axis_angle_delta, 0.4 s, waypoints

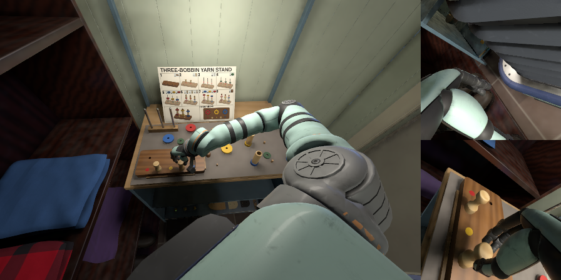R 397 -140 911, 1 0 -100, 88 48 0, 20, tips 11 22 105, 18 56 106, 3 53 106. L 39 247 466, -25 13 -96, -85 44 28, 81, tips 13 10 103, 18 -89 104, 3 -90 105. Base. Head -36 48. Camera 85 -46 1437, 50 -39 -77, -58 -81 3

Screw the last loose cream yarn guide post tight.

right position: 0.0 0.0 0.0; rotation: 0.02 0.04 -1.00 3.3; gripper: 0.2; thumb: 0.3 2.6 -0.9; index: -0.1 -1.7 -0.5; middle: 0.1 -0.6 -0.4
left position: 0.0 0.0 0.0; thumb: 0.0 0.0 0.0
base: 0.0 0.0 0.0
